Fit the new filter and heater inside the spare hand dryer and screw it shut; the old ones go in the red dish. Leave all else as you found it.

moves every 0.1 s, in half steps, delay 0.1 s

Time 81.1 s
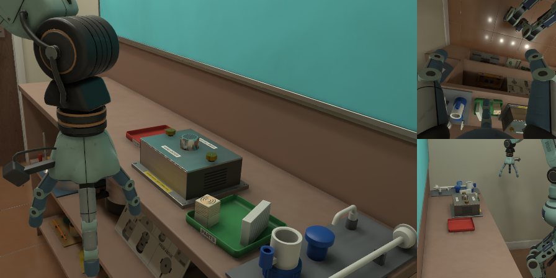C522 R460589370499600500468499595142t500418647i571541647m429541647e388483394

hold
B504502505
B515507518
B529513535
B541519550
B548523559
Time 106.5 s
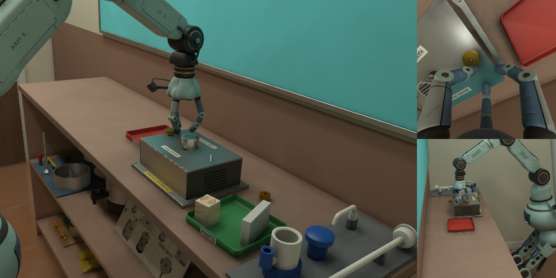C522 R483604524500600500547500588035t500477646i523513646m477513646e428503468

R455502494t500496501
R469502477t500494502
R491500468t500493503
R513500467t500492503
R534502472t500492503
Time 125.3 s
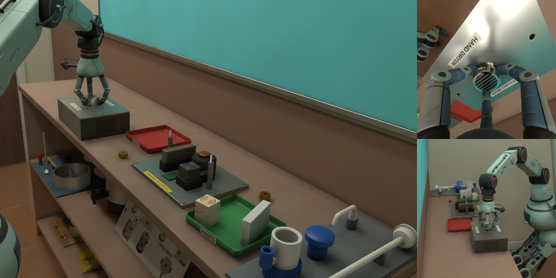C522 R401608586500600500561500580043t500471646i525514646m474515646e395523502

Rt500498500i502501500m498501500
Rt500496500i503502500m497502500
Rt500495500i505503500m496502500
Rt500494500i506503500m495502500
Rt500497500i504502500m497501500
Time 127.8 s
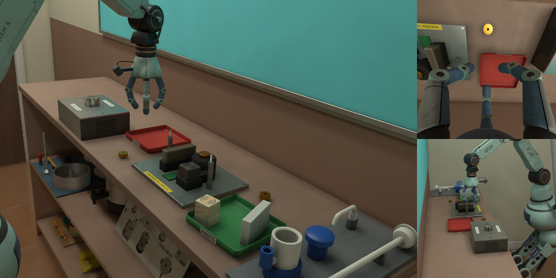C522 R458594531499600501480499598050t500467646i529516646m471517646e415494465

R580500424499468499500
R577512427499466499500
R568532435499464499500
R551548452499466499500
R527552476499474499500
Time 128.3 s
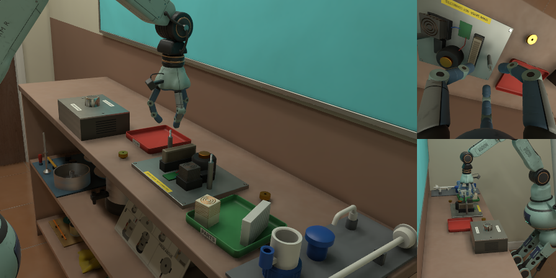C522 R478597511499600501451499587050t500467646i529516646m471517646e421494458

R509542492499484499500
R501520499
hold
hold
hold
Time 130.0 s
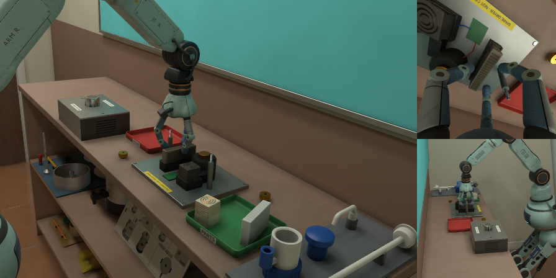C522 R482613508500600500440500580050t500466646i529516646m471517646e427499461

R500518500
hold
hold
Rt500506500i496498500m504497500
Rt500512500i490495500m510494500
Rt500512500i490495500
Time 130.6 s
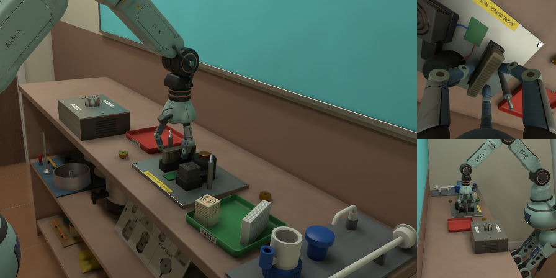C522 R482616508500600500440500580049t500468646i528516646m472516646e429500462

Rt500504500i493496500
Rt500503499i496497499m504498499
Rt500506497i494496497m507496497
R500496500t500509496i492495495m509495495
R500482500i493495496
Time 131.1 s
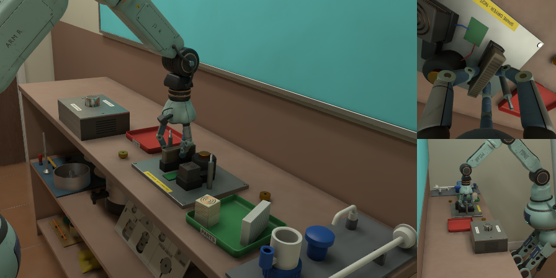C522 R482616508500600500440500580027t500478646i518511646m482511646e429500462

R500464500t500509497i494495497m506495497
R500446500i496495498m503495498
R499430501i497495499m502495499
R497414508499500501500
R490404519
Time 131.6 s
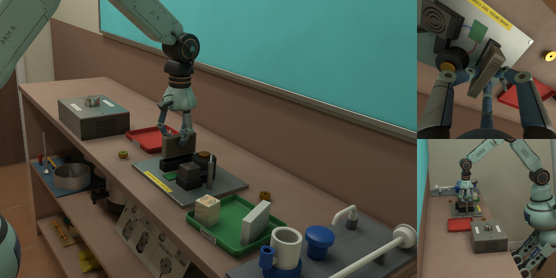C522 R482605508500600500440500580022t500479646i514510644m486510644e425496459

R476424551
R461456583499500499500i497494498m502494499
R456482601
R454496605499500499500
R453500603
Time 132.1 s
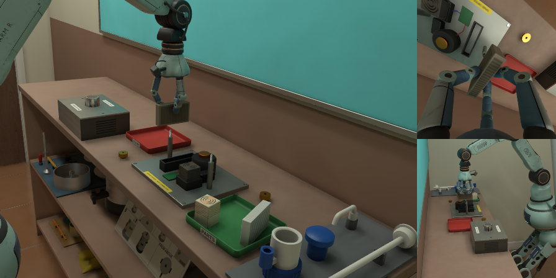C522 R475589524501600499440501580022t500478646i514510645m485510645e420496463

R451500605499500499500t500510496i499493498m502494498
R453502603
R453508603499500499500
R456526598
R459548590t500509496m501493498
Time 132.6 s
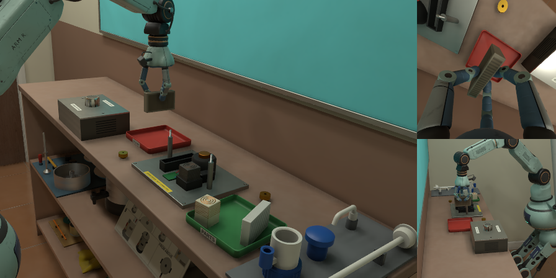C522 R462589552502600497440504580022t500478646i515510645m486510645e419507480

R471576566500498500500
R481594541
R490594519
R498580504t500510496i500494499m500494499
R501558499
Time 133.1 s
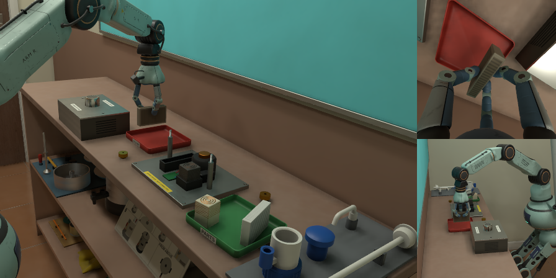C522 R455609568503600496440505580022t500478646i515509644m485509645e418522494

R501536499
R500516500
hold
hold
hold
hold
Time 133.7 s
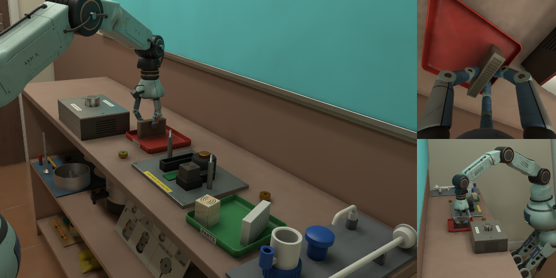C522 R455618567503600496440505580022t500478646i515509645m485509645e419525495

R500500500t500505498i500497499m500497499
Rt500499500i499500500m501500500
Rt500498500i502501500m498501500
Rt500496500i504502500m496502500
Rt500490500i512506501m488506501
Rt500490499i512506501m488506501
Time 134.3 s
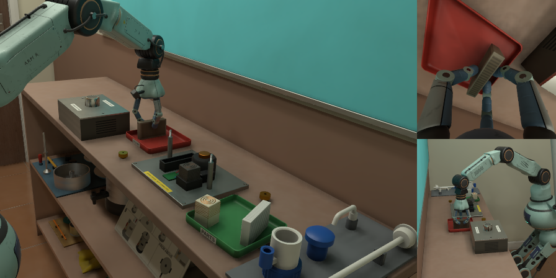C522 R455618567503600496440505580028t500474647i517511645m483511645e419525495

Rt500494500i509505502
Ri505502501m495503501
R500486500
R500462500
R503436495m499500500
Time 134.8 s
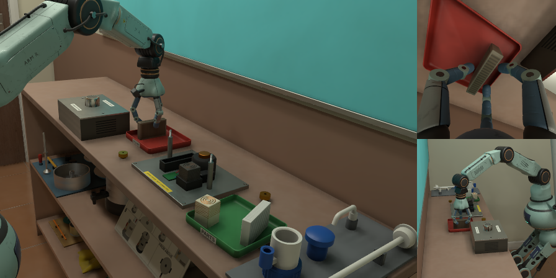C522 R455616568503600496440505580050t500466647i528516646m472517646e419525495

R507418483
R515420463t500498500i503502500m497501500
R527440434
R538466413
R543488403501500501500
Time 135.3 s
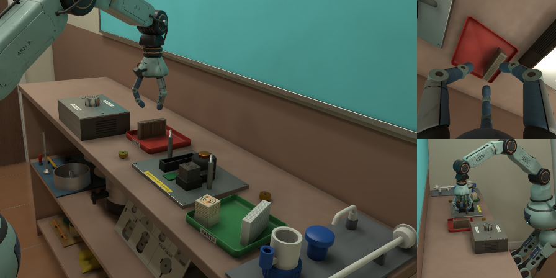C522 R459598557503600497440504580055t500464647i531518646m469517646e419513486

R541500402
R540500400
R541500402499502501500
R543500401501502501500
R543500401
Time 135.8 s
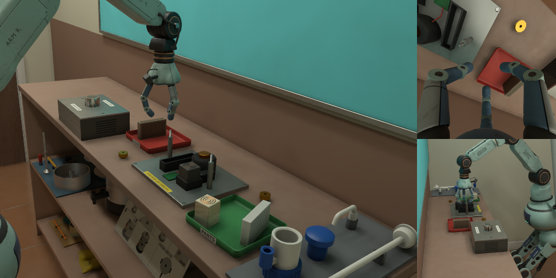C522 R470598530501600498440502580056t500464647i531518646m469518647e421500470

R543500401
R541502402499500501500
R541500402
R541500402500500500500
R541500402
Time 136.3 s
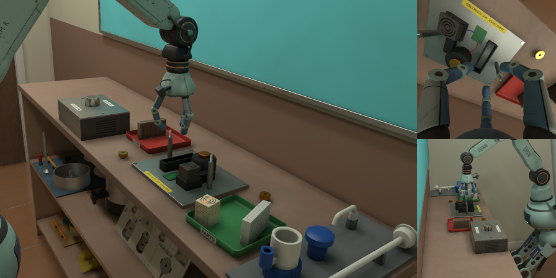C522 R482597503500600499440501580056t500464647i531518646m469518647e422493456

R541508405500500500500
R539518409
R530532428499500501500
R516542461
R506538486500500500500
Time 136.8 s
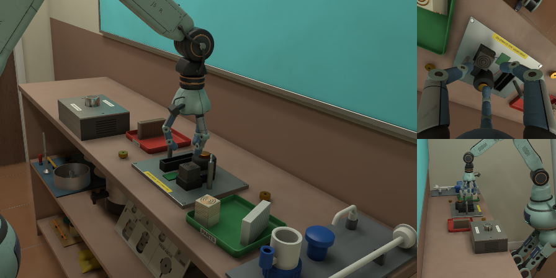C522 R491603481500600500440500580056t500464647i531518646m469518647e425492448

R503520497
hold
hold
hold
R499518501
R499538501
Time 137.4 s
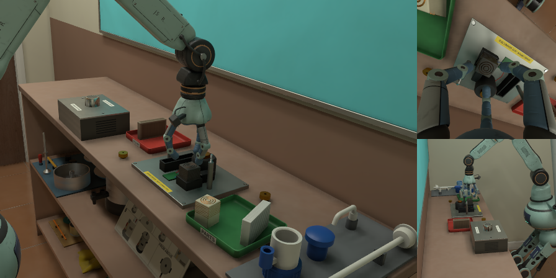C522 R491606480500600500440500580056t500464647i531518646m469518647e427493449

R500544500
R500538500
R500524500
hold
hold
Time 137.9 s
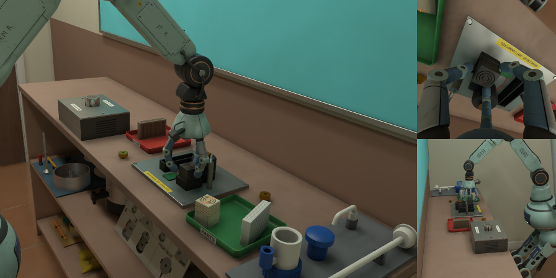C522 R491616480500600500440500580056t500464647i531518646m469518647e431496451

Rt500506500i495497500m505497500
Rt500512500i490494500m510494500
Rt500512500i490494500m510494500
Rt500502499i498499499m503499499
Rt500504497i492496496m508496496
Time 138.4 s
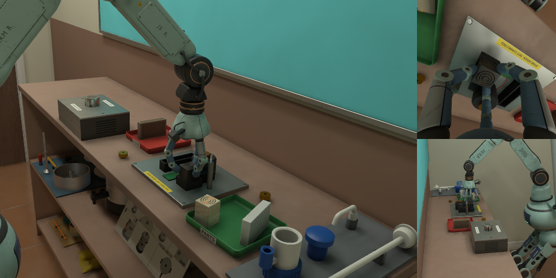C522 R491616480500600500440500580043t500472648i526515647m474515648e431496451

Rt500509495i486492493m514492493
R500496500t500511495i484491493m516491493
R500480500i485492494m515492494
R500462500m515493494
R500446500t500510497i485493494
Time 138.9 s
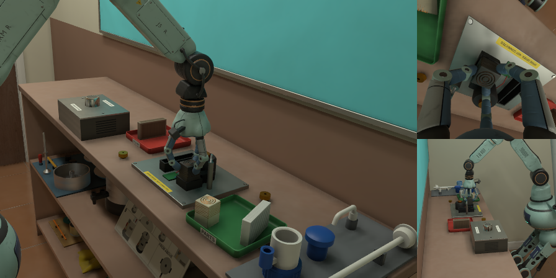C522 R491613480500600500440500580041t500473645i526514646m475514646e430496450

R500434500
R498414507
R492404521
R480424553
R471454582
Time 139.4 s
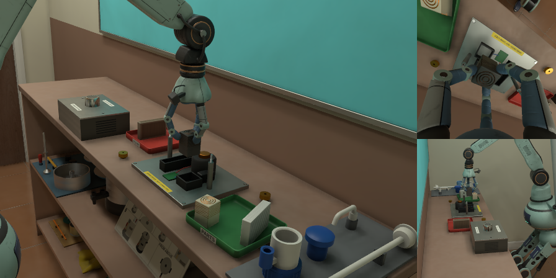C522 R490592483500600501440500580041t500473646i526514646m475514646e422490447

R466480600
R464494607
R462500608
R462500608
R463500605
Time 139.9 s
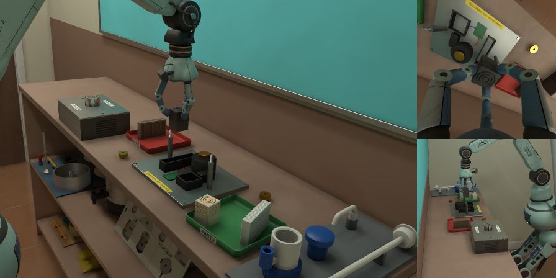C522 R481588511500600500440500580041t500473646i526514646m475514646e420492455

R463500605
R463502605
R463508605
R466526600
R469548592
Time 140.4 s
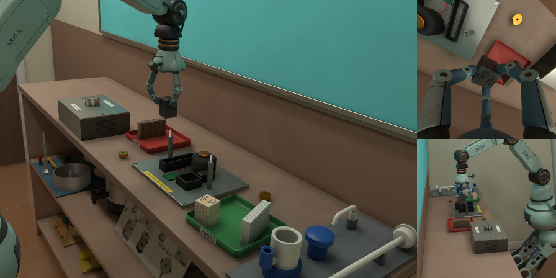C522 R471590540500600499440501580041t500473646i526514646m475514646e421501470

R476576567
R486596542
R495594518
R498580504
R500554500
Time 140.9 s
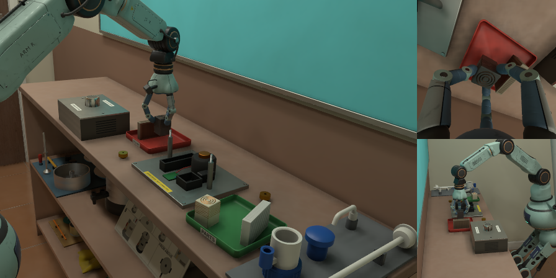C522 R466612553500600499440500580041t500473646i526514646m475514646e424514484

R500532500
R500516500
hold
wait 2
R500500500t500505498i492497497m508496497
Rt500499500i499500500m501500500
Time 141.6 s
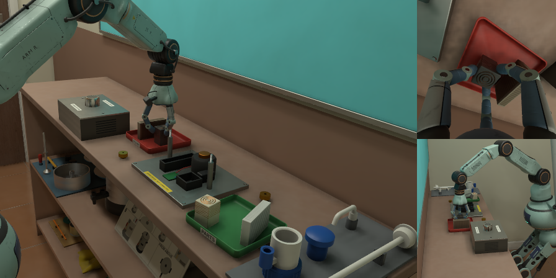C522 R466618553500600500440500580042t500473646i526515646m474514646e425517486

Rt500498500i502501500m498501500
Rt500496500i503502500m497502500
Rt500496500i504502500m496502500
hold
Rt500497500
Rt500497500i501501500m499501500
R501486499m499501500
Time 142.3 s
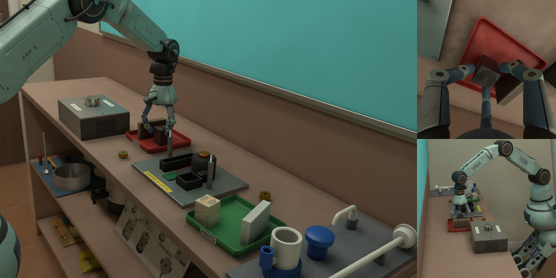C522 R466618553500600500440500580053t500467646i530517646m470517646e425517486

R500458497
R503430492500496500500
R510412478500492500500
R522416456499492501500t500501500i498499500m502499500
R537440430499492501500t500505499i493496498m508496498
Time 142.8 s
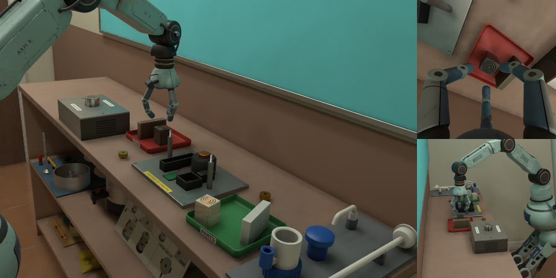C522 R468602549500600500437500578055t500465646i531517646m469517646e423511481

R546468411500492500500t500501500i498499500m503499500
R551488404500492500500t500506499i492496498m508496498
R553498400499492501500t500499501i502502501m497502501
R553500400497492500500m497502501
R553500400499492499500
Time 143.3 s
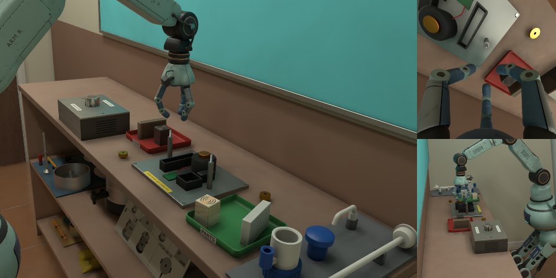C522 R481596525499600500432499573045t500469646i526515645m474515646e425501467

R551502401499492499500
R551502401499492501500
R553500403500492500500
R554500401499492499500
R550500400497492500500
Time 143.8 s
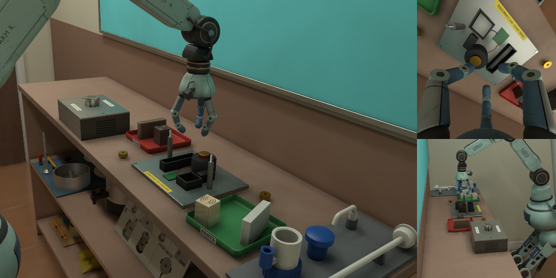C522 R495596498499600501426499567050t500467646i528517646m471517646e428496455

R551500401497494500500
R551500401499494499500
R553500400499492499500
R553500400499492499500
R553500403500492500500
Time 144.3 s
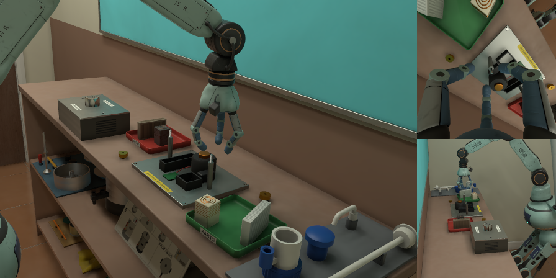C522 R509596470500600500422499562050t500467646i528517646m471517646e433496446

R551500401499492501500
R551500401497494500500
R551502401499494499500
R550512405499492499500
R545530415499492499500
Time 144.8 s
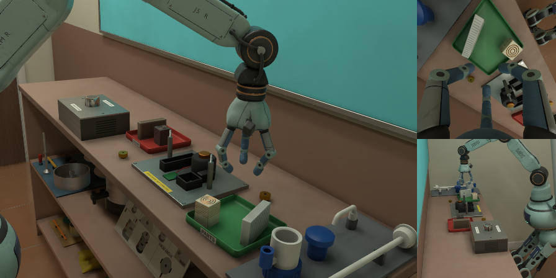C522 R523596443499600501418499557050t500467646i529517646m471517646e441500437

R535546437499492499500
R517552468
R505542493
R500520500
R500506500500500500500
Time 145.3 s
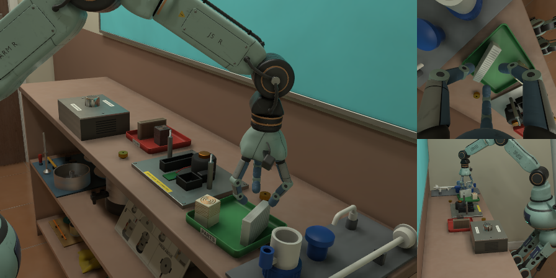C522 R528607432500600500415500553050t500467646i529517646m471517646e449507432

hold
hold
hold
R497514503
R494530502
R496536501
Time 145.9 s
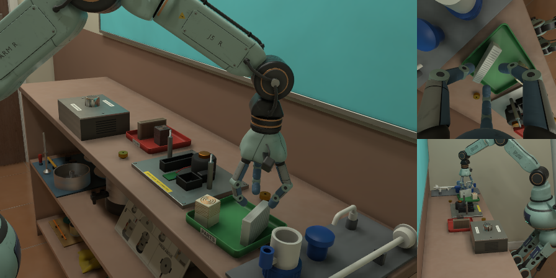C522 R528608433500600500415500553050t500467646i529517646m471517646e450508432

R499534501
R499532501
R500530500
R500518500
hold
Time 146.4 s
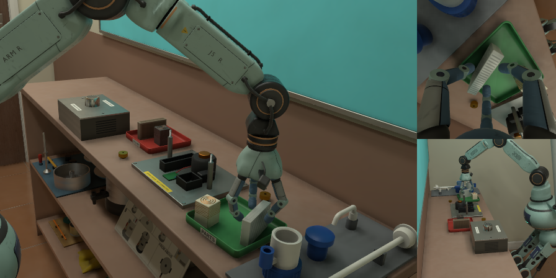C522 R527618433499600500415499553050t500467646i529517646m471517646e452511433

hold
Rt500505500i496497500m505497500
Rt500511500i491494500m510494500
Rt500511500i491494500m510494500
Rm506496500
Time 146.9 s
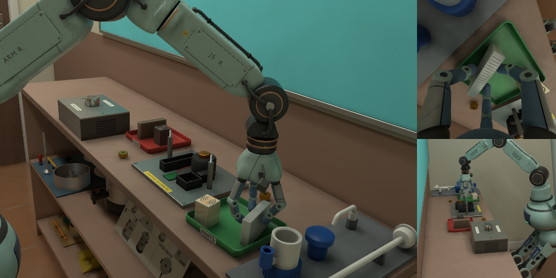C522 R527618433500600500415500553037t500474646i524514646m477513647e452511433

Rt500503499i496498499m505497498
Rt500506497i493496497m508495496
R500498500t500508496i490494495m510494495
R500480500i492494496m507495497
R500458500t500508497m505495498
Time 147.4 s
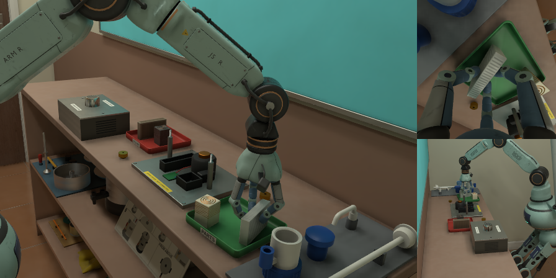C522 R527618433499600500415499553023t500478646i515510644m485510644e452511433

R499428501500502500500m506495497
R497408505500504500500i495496498
R486400523500508500500m505495497
R473410542501512501500
R458434567504512502500
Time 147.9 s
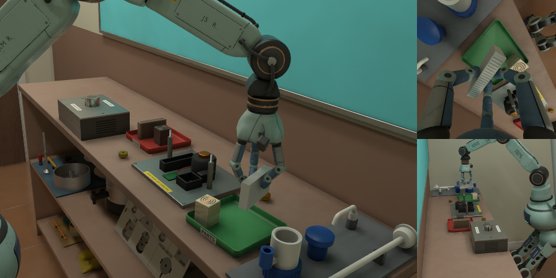C522 R526596436500600500418500557020t500479646i513510644m487510644e445503433

R448464583504512502500
R442486594505510503500
R440496596505510503500
R442500594507510502500
R442500594507510502500
